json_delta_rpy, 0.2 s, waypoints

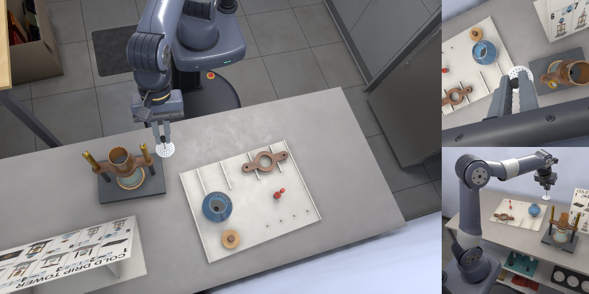R 560 -228 382, 42 -4 -91, -11 -99 0, 12. Base. Camera 878 -243 1103, -33 19 -92, 28 95 9

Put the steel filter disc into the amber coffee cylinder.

{"arm": {"position": {"x": -16.1, "y": -48.7, "z": 18.4}, "rotation": {"roll": -0.2, "pitch": 0.2, "yaw": -5.0}, "grip": 0.00}, "base": {"forward": 0.2, "left": 0.2, "turn_left": 0.0}}
